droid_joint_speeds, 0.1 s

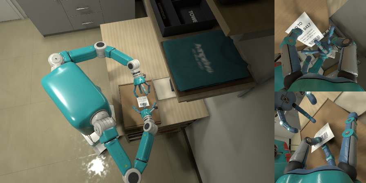R joints -30 76 22 136 -62 39 -49, 327 -303 118, 46 76 -47, -25 -40 -89, 0, tips 0 -4 122, 85 0 118, 0 5 122, -76 0 121. L joints 87 6 -62 72 108 -50 -128, 371 -249 164, -27 -78 -56, 94 -33 0, 75, tips 0 40 123, 65 0 123, 0 -48 123, -98 0 106. Torso joints 362. Base. Camera 41 -544 1226, 27 29 -92, 74 -67 0

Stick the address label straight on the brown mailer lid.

[0.00, -0.01, -0.01, -0.01, 0.00, 0.01, -0.02, 1.00, 0.000, 0.000, 0.000, 0.000, 0.000, 0.000, 0.000, 0.000, 0.000, 0.000, 0.000, 0.000, 0.06, -0.10, -0.12, -0.10, 0.09, 0.12, -0.05, 0.41, 0.000, 0.000, 0.000, 0.000, 0.000, 0.000, 0.000, 0.000, 0.000, 0.000, 0.000, 0.000, -0.003, 0.000, 0.000, 0.00]
